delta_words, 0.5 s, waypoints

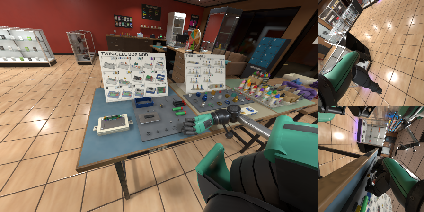R 156 381 367, -65 54 53, -64 -3 -76, 10, tips 17 29 107, 18 64 108, 6 44 73, -10 41 64, -21 39 58. L -543 101 -4, 0 100 0, 95 0 -31, 96, tips 15 12 123, 21 -106 124, 4 -106 125, -13 -107 122, -28 -104 102. Base. Head -40 30. Camera 399, 5 59 81, 100 -9 0

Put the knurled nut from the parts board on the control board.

R right 1 down 2 tipnear 14 ccw 1 tipright 16 close 1t500500500i500500500m500500500r500500501l500500502
